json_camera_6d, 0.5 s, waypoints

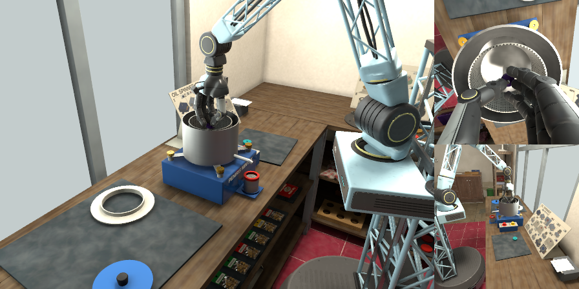R -20 -91 1247, -5 87 50, -69 -39 61, 8, tips 0 -12 175, 30 8 177, 0 20 179, -30 6 177. Base. Camera 755, 1 -89 -46
{"arm": {"position": [-0.020, -0.091, 1.247], "rotation": [-0.721, 0.310, -0.620, -0.691, -0.390, 0.609], "gripper": 0.008, "thumb": [0.000, -0.012, 0.175], "index": [0.030, 0.008, 0.177], "middle": [0.000, 0.020, 0.179], "ring": [-0.030, 0.006, 0.177]}, "base": [0.000, 0.000, 0.000]}

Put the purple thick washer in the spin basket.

{"arm": {"position": [-0.020, -0.091, 1.247], "rotation": [-0.689, 0.325, -0.648, -0.723, -0.376, 0.580], "gripper": 0.024, "thumb": [0.000, -0.026, 0.176], "index": [0.030, 0.023, 0.178], "middle": [0.000, 0.023, 0.178], "ring": [-0.030, 0.023, 0.178]}, "base": [0.000, 0.000, 0.001]}
